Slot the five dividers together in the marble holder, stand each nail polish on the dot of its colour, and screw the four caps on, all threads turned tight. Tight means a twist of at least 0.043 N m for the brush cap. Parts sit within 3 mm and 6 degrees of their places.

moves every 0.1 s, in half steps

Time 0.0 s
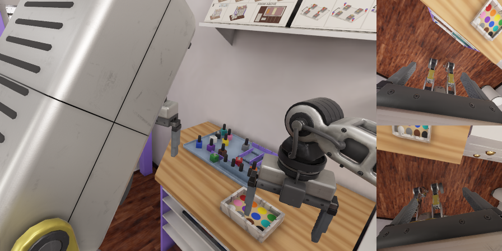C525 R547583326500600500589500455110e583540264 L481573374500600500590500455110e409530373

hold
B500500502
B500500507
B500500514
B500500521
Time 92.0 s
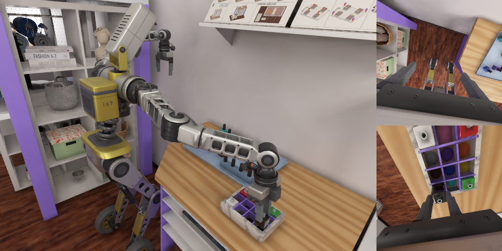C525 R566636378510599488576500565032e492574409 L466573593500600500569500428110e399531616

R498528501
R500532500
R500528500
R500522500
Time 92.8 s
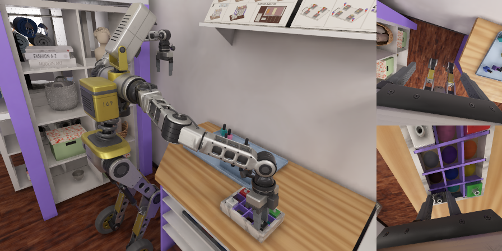C525 R565644378510599488576500565034e494576409 L466573593500600500569500428110e399531616

R500500500500500500508
R500496500
R500476500
R499458506
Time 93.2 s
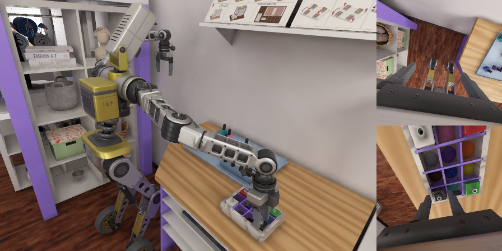C525 R566640378510599488576500565040e493575409 L466573593500600500569500428110e399531616

R504458539501500502500e488494494
R509466576502500503490e489494496
R515476601504500502500e499496498
R515484608505500504500e511496504
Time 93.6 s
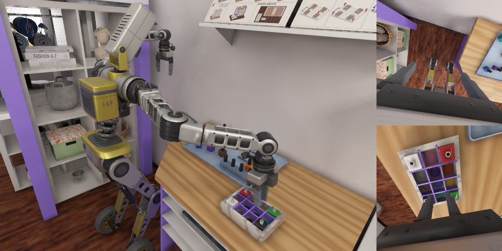C525 R568634394509599490576499565030e491574408 L466573593500600500569500428110e399530616

R515488611505500504500e516498508
R513490612505500504500e523494511
R515490611506500505500e530498517
R515492611506500505500
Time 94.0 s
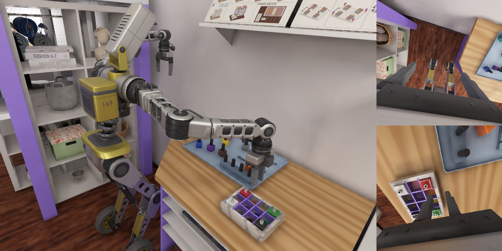C525 R572631418506600494576499565030e496573410 L466574593500600500569500428110e399531616

R515492611506500505500
R513492612504500505500
R513492612504500505500
R515494611505500504500
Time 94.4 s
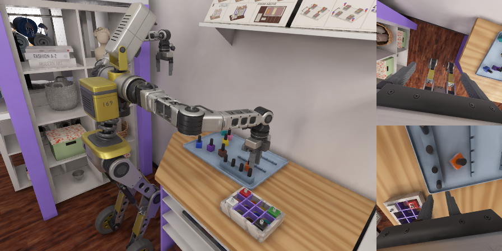C525 R575630442503600497576500565030e505572416 L466573593500600500569500428110e399531616

R516498605505500504500
R513504598505500504500
R510512574
R507516547503500500500
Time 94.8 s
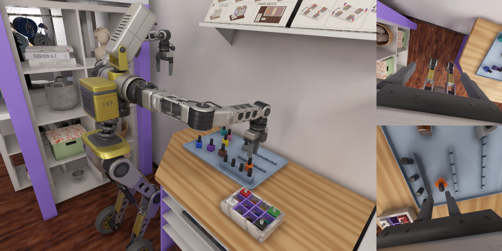C525 R578631460501600499576500565030e514572425 L466574593500600500569500428110e399531616

R502512523
hold
hold
hold
R500510500501498502500
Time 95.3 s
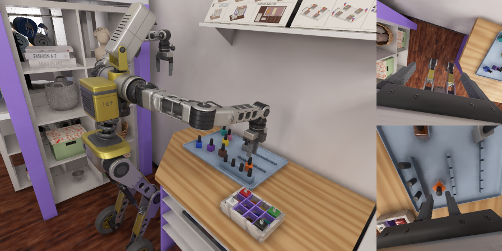C525 R578632462501600500576499565030e515572426 L466573593500600500569500428110e399531616

R500520500500498503500
R500530500
R500532500
R500528500
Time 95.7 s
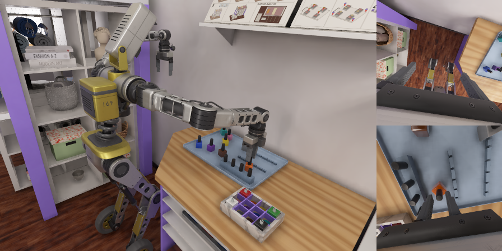C525 R578638462499600500576501565030e516572427 L466573593500600500569500428110e399531616

R500522500
hold
hold
R500500500
R500500500500500500470
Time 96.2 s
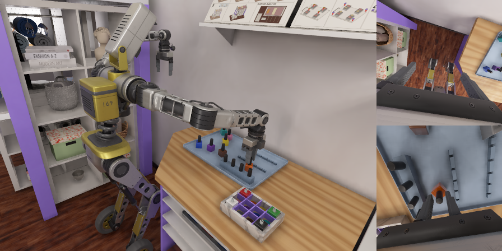C525 R578641462500600500576500565030e516573427 L466573593500600500569500428110e399531616

hold
hold
hold
R500492500
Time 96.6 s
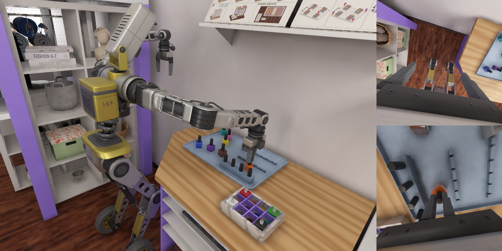C525 R578641462499600500576501565016e517573427 L466573593500600500569500428110e399531616

R500480500
R499458496502502499500
R497438490500506500500
R496428471500510500500
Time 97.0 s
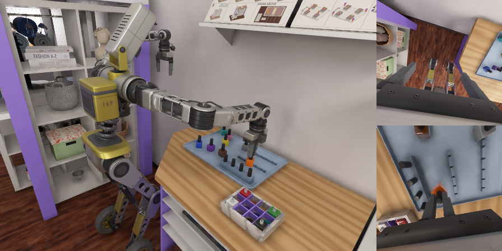C525 R578630461500600500577500563016e515572426 L466573593500600500569500428110e399531616

R492430446500516500500
R488446420500520500500
R484468405498524501500
R484488398498526501500e462510466 Le498500501
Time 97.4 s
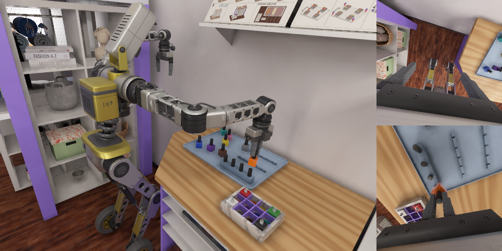C525 R575620443500600500586500550016e508571419 L466573593500600500569500428110e399531616

R485502396500528500500e462514469
R484512398500528500500
R484516395498526501500
R485518399500524500500
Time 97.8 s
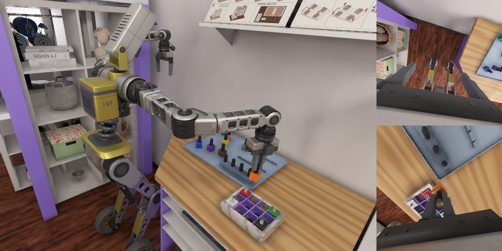C525 R571623421499600500595501532016e500573413 L466573593500600500569500428110e399531616

R484522405500522500500
R487526422499518498500
R492526449499512498500
R496520471
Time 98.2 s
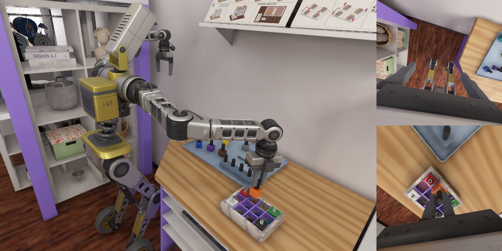C525 R568628406500600500598500521016e496574411 L466573593500600500569500428110e399531616

R499510488498502501500
Re500510503
hold
hold
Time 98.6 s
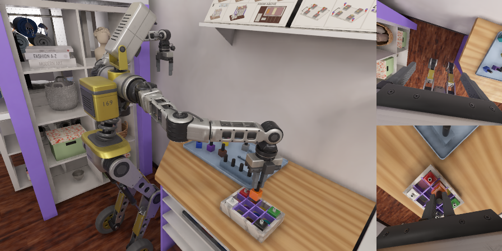C525 R568629406500600500598500520016e496575411 L466573593500600500569500428110e399530617

hold
R498508504
R498518504
R498528501
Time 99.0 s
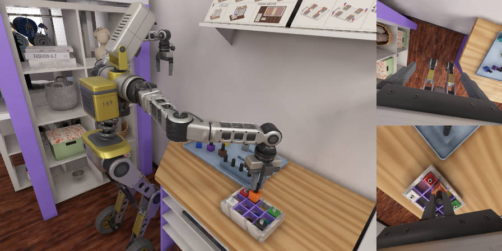C525 R568632406499600500598501521016e496575411 L466573593500600500569500428110e399530617

R498534501502498499500
R500532500
R500526500500500500500
R500514500
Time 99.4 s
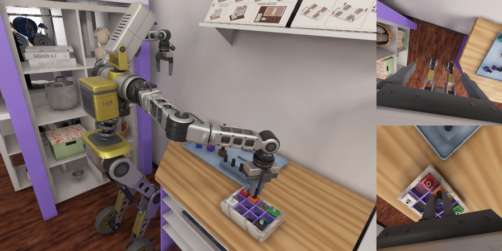C525 R568638406500600500598500521016e496575411 L466573593500600500569500428110e399530617

hold
hold
R500502500500500500510
R500502500500500500508
hold
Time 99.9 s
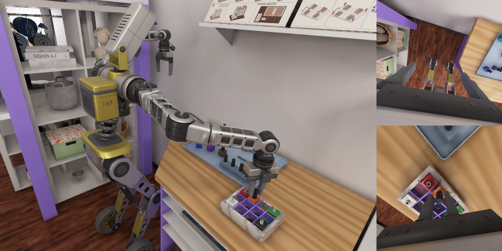C525 R568638406500600500598500521024e496575411 L466573593500600500569500428110e399530617

hold
R500486500
R500462500
R495456521
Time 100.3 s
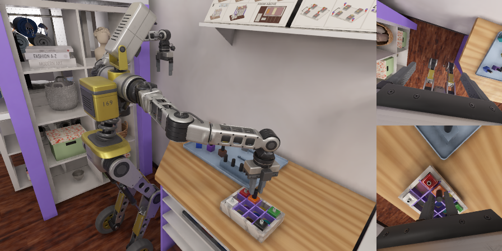C525 R568635406500600500598500521024e496575411 L466573593500600500569500428110e399530617

R487466560500498500500
R481482592500496500506
R477492604e492504496
R478500608501496502500e501508502
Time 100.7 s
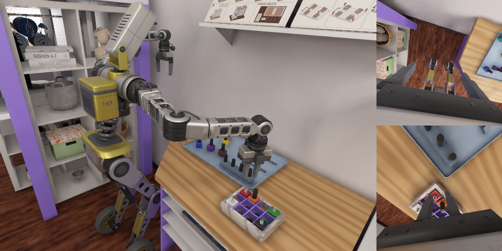C525 R564630423500600500597500523030e494574409 L466574593500600500569500428110e399530617

R477502609501496502500
R478504611501496502500
R478504611500496500500
R477504609500496500500
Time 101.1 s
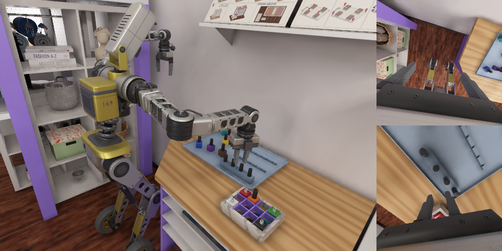C525 R560631447500600499597500526030e497574411 L466573593500600500569500428110e399530616

R477504609503496500500
R477504609503494500500
R477504609
R477504607500496500500
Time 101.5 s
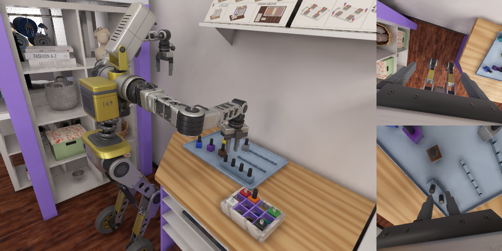C525 R555631470500600500596500529030e506572417 L466573593500600500569500428110e399530616

R479504603
R483504588501498502500
R486502565503498500500
R491500539502498499500
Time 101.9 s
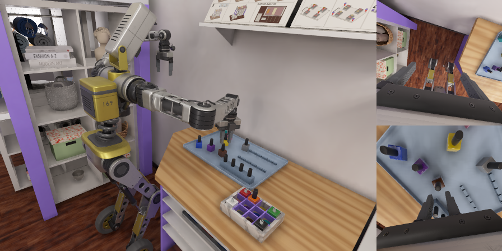C525 R552632489500600500595500531030e516572427 L466574593500600500569500428110e399530616

R495500516
hold
R502500499
hold
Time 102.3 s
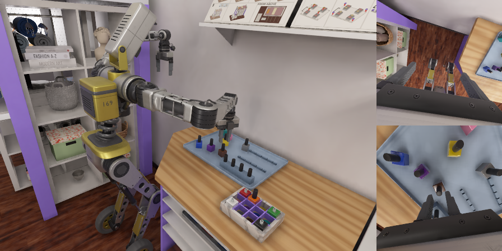C525 R551632491500600500595500531030e517572428 L466573593500600500569500428110e399530616

R500504500
R498512501
R498524501
R500532500
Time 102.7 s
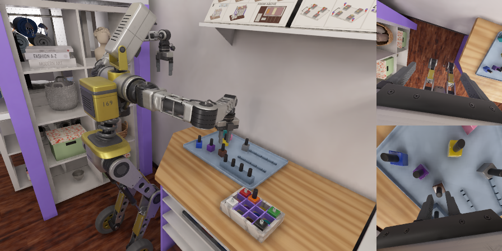C525 R551635491500600500595500531030e517572428 L466573593500600500569500428110e399530616

R500532500
R500524500
R500514500
R500508500
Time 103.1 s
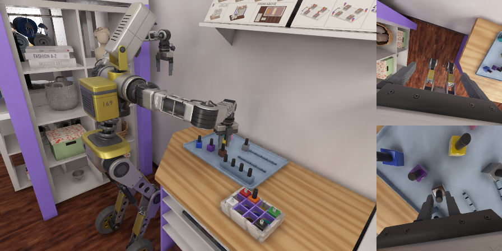C525 R551640491500600500595500531030e517572428 L466573593500600500569500428110e399530616

hold
hold
R500498500500500503470
hold
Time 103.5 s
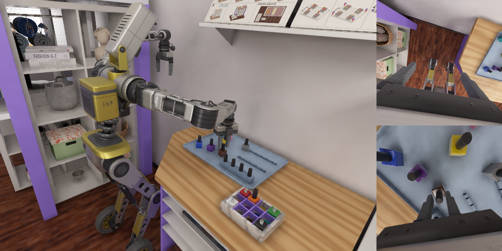C525 R551641491500600500595500531022e518572429 L466573593500600500569500428110e399530616

R500500500500500500500
R500500500
R500492500
R500480500
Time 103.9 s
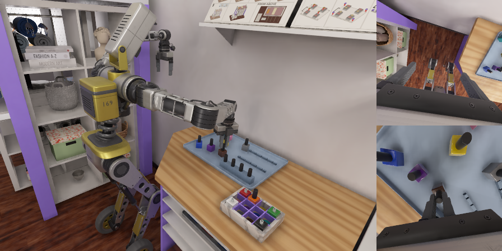C525 R551640491499600500595500531016e518572429 L466573593500600500569500428110e399530616

R500458497
R500434487500498500500
R503422468500496500500
R506424441500496500500
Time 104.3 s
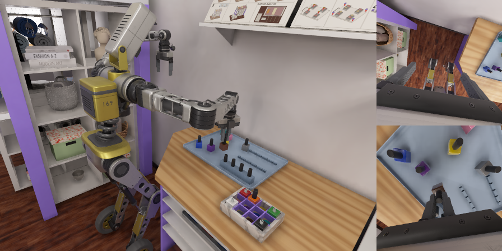C525 R551627488500600500595500532016e515571426 L466574593500600500569500428110e399530616

R508438417500496500500
R510456400500496500500e450516453 Le500500500
R510474393498494501500
R511488390498494501500
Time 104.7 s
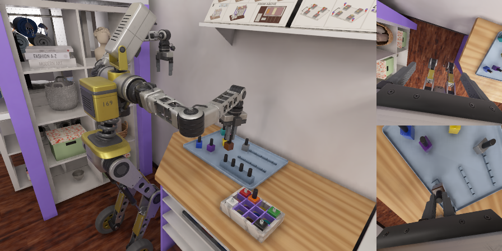C525 R553617468500600501593500536016e504574416 L466573593500600500569500428110e399531616

R511496387497494500500
R511498387500494500500
R511498387500494500500e458512477
R509498388499492498500e459502478
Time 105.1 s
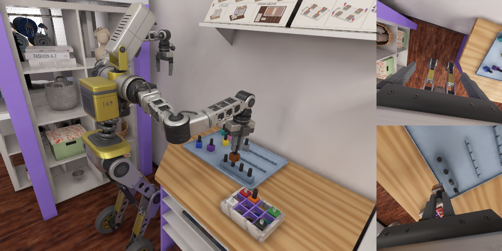C525 R555617444499600501592500540016e493576409 L466573593500600500569500428110e399531617

R511500390499492498500e464492482
R512498389497494500500e473492487
R512498389500494500500e485498494
R509502388500494500500e489502496
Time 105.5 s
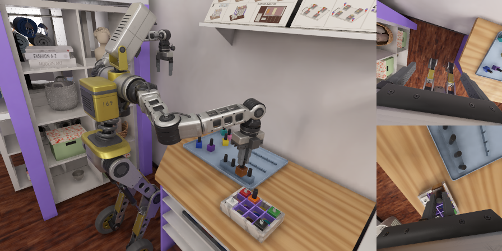C525 R557616420499600501589500545016e488575406 L466573593500600500569500428110e399530617

R511506390499494498500
R511512390497494500500
R511522394497494500500
R511538404499494498500
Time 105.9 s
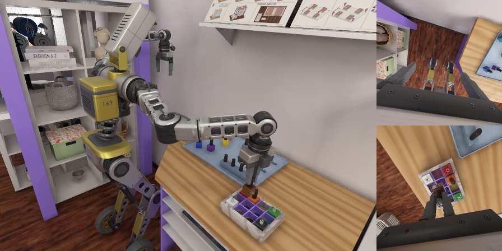C525 R558619396499600501587500549016e488574407 L466574593500600500569500428110e399530617

R509548428
R505550459
R504536485497498500500
R502516496
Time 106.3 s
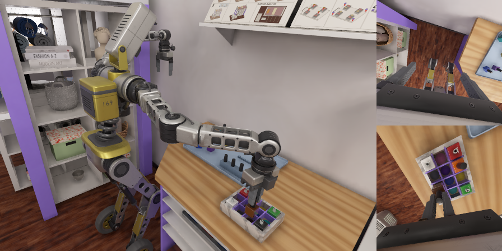C525 R559629385500600500586500550016e491575408 L466573593500600500569500428110e399530617

hold
hold
R500508500e503510500
R500520500
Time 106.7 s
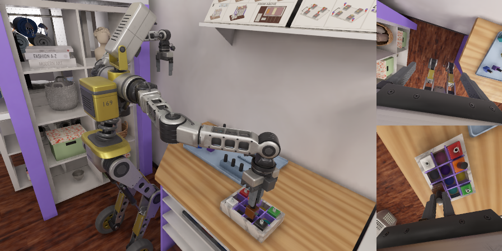C525 R559630385500600500586500551016e491575408 L466574593500600500569500428110e399530617

R500530500
R498534501
R498532501
R500524500
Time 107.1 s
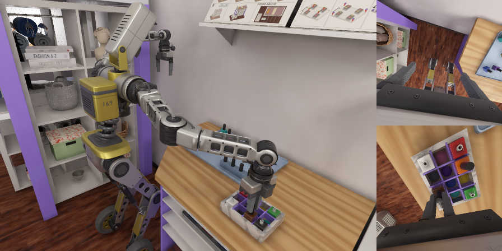C525 R559637385500600500586501551016e491577408 L466573593500600500569500428110e399531616

R500512500
hold
R500502500
hold
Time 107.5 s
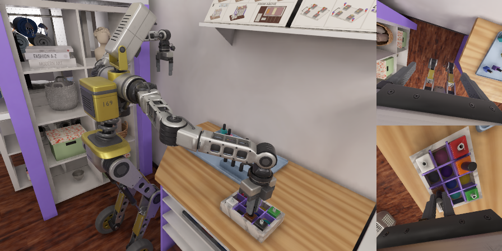C525 R559638385500600500586500551016e491577408 L466573593500600500569500428110e399531616

R500502500501500502510
R500502500500500500508
hold
hold
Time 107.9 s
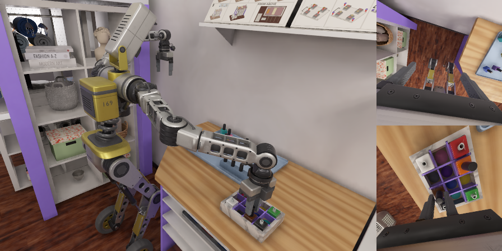C525 R559638385500600500586500551024e491577408 L466573593500600500569500428110e399531616

R500496500
R500476500
R499456506
R493456538500492500500
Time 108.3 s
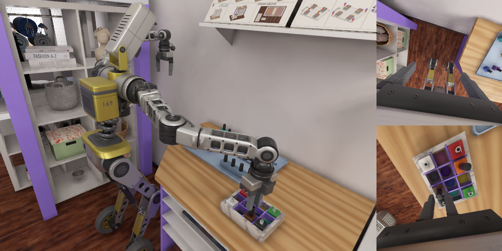C525 R559632387500600500586500551024e491576408 L466573593500600500569500428110e399531616

R486470575501486502506e470504487
R480484597501480502500e463512487
R479490605502478499500
R478496608502476499500
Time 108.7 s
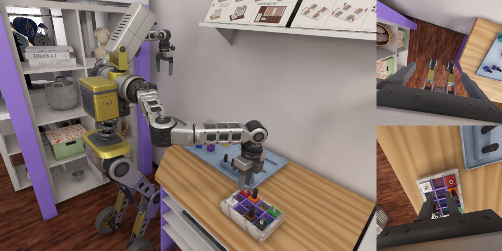C525 R555629407500600500577500563030e484577405 L466573593500600500569500428110e399530617

R479498610501474502500
R479500610501474502500e500504500
R478500611501472502500e507504502
R477498609503472500500e518502507
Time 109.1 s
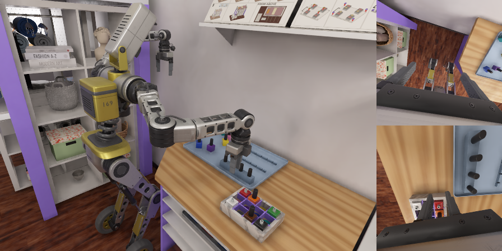C525 R551628431500600500563500578030e483577405 L466573593500600500569500428110e399531616

R479498610503472500500e524498509
R479500610501470502500e535498514
R478500608501470502500
R478498608501472502500
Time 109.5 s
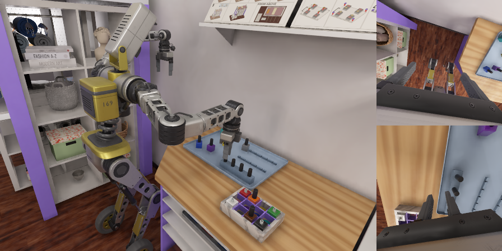C525 R547628454500600500545500589030e490576408 L466574593500600500569500428110e399531616

R478498608502472499500
R478500608502472499500
R477500607501472502500
R478500608501474502500
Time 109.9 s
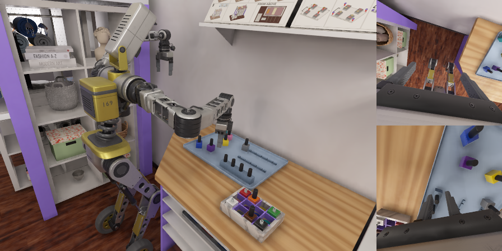C525 R542628477499600500525500597030e503573415 L466573593500600500569500428110e399531616

R480502607502476499500
R479506603502478499500
R482510593500482500500
R487516570501486502500
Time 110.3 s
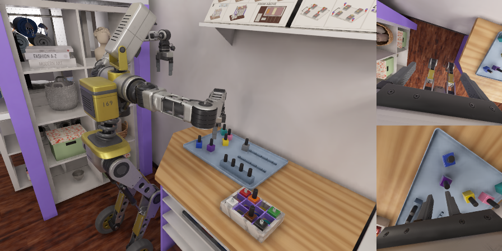C525 R538629498500600500511500599030e517571428 L466573593500600500569500428110e399531616

R492520546501490502500
R495514521
hold
R500500500
hold
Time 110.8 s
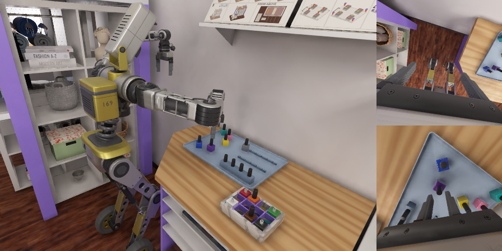C525 R538632502499600500508500600030e521571433 L466573593500600500569500428110e399531616

R500502500
R497510500500500497500
R496520501
R496530501
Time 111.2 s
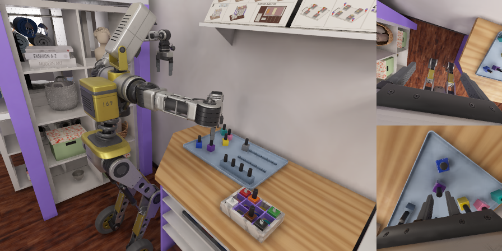C525 R537635503501600501508499600030e520572432 L466573593500600500569500428110e399531616

R498534501e505500504
R500528500e505498504
R500520500e504500502
R500512500e501502502
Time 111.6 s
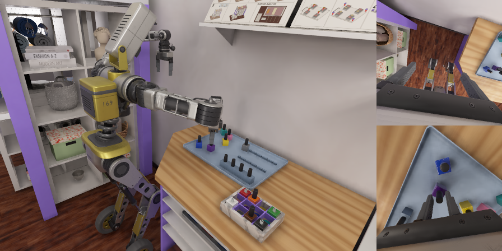C525 R537640503500600500508500600030e521572433 L466574593500600500569500428110e399530617

Re501500502
hold
R500498500500500500470
hold
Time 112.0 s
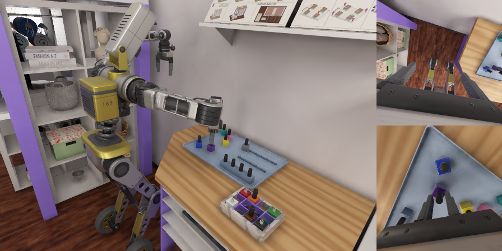C525 R537640503501600501508499600016e521572433 L466573593500600500569500428110e399530617

R500500500
hold
R500498500
R500486500
R500470497
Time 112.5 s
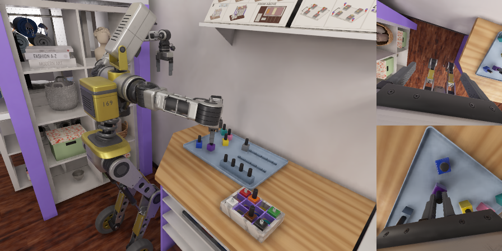C525 R537639503500600500508500600016e521572433 L466574593500600500569500428110e399530617

R503450490
R505436476
R511434452500502500500
R518440427
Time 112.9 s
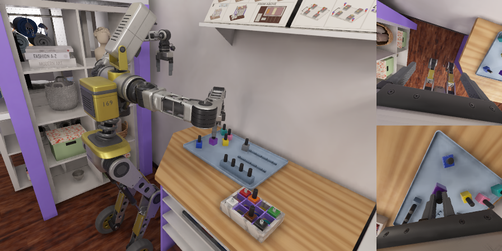C525 R539626495501600501508499600016e517571428 L466574593500600500569500428110e399530617

R520454410498502501500
R521468405498502501500
R523478401e441518451
R525484399500502500500e445520459
